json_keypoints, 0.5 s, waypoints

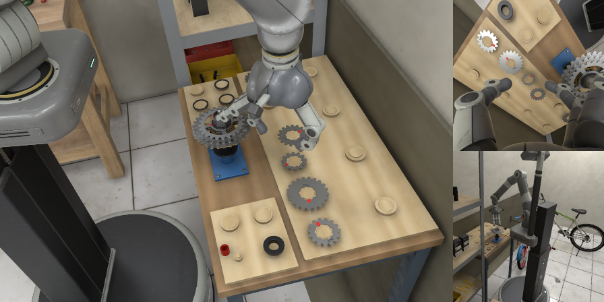R 551 -70 966, -1 1 -100, -82 58 1, 65, tips 0 -45 171, 30 125 157, 0 43 173, -30 122 159. Base. Camera 507 -669 1567, -8 68 -73, 99 0 -11
{"arm": {"points": [552.0, -71.2, 1085.9, 585.1, -94.7, 965.3, 516.0, -45.8, 966.6], "thumb": [0.0, -45.0, 170.8], "index": [30.3, 124.9, 156.8], "middle": [0.0, 43.0, 173.1], "ring": [-30.3, 122.0, 159.4]}, "base": [0.0, 0.0, 0.000]}

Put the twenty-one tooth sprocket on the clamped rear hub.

{"arm": {"points": [600.8, -104.4, 1002.0, 638.5, -126.2, 882.1, 563.5, -82.7, 882.0], "thumb": [0.0, -45.1, 170.7], "index": [30.3, 124.1, 156.8], "middle": [0.0, 43.4, 173.8], "ring": [-30.3, 126.2, 155.2]}, "base": [0.4, 0.0, 0.000]}
